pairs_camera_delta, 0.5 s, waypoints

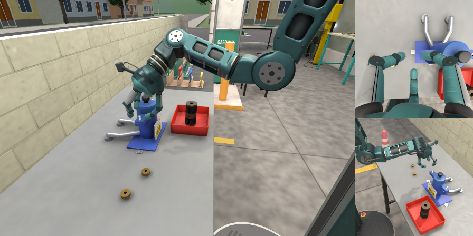R -126 -22 621, -37 75 55, 60 -25 76, 45, tips 0 -30 153, 27 15 153, -27 15 152. Base. Camera 461, 1 -87 -49

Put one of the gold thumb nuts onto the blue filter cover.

position x=-16 y=+184 z=-97 rotation rx=-4.1 ry=-1.8 rz=-21.1 grip=+1 thumb thumb_x=+0 thumb_y=+0 thumb_z=+0 index index_x=+0 index_y=+0 index_z=+0 middle middle_x=+0 middle_y=+0 middle_z=+0 | base forward=+0 left=+0 turn_left=+0.0
